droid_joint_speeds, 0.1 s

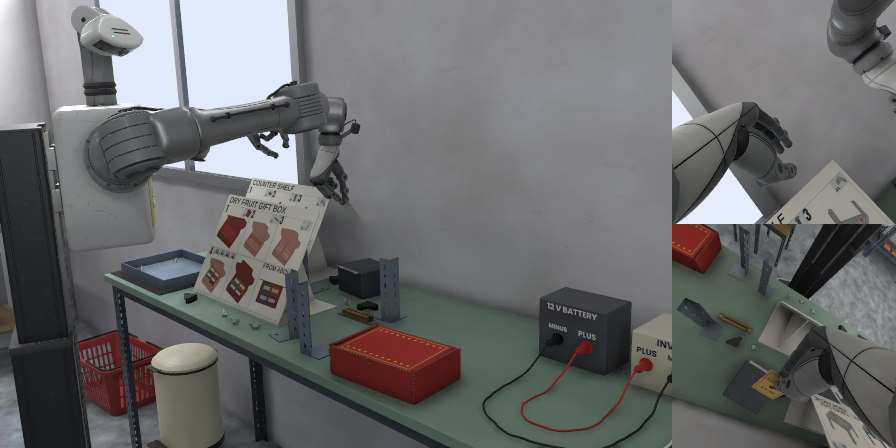R joints 101 4 -80 61 105 -87 -116, 641 193 271, 50 11 -86, -84 -18 -52, 0, tips 18 44 134, 18 56 135, 7 49 68, -12 46 60. L joints -32 91 17 136 -1 -37 92, 538 430 393, 64 0 -77, -77 0 -64, 24, tips 15 -31 135, 25 -71 135, 7 -71 135, -11 -43 71. Torso joints 783. Base. Camera 19 -1554 613, 32 92 -22, 94 -33 -5

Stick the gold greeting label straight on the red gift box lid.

[0.21, 0.04, 0.23, -0.13, 0.09, -0.29, -0.05, 1.00, 0.000, 0.000, 0.000, 0.000, 0.000, 0.000, 0.000, 0.000, 0.000, 0.000, 0.000, 0.000, 0.01, 0.01, -0.01, 0.00, 0.00, 0.00, 0.00, 0.77, 0.000, 0.000, 0.000, 0.000, 0.000, 0.000, 0.000, 0.000, 0.000, 0.000, 0.000, 0.000, 0.000, 0.000, 0.000, 0.00]
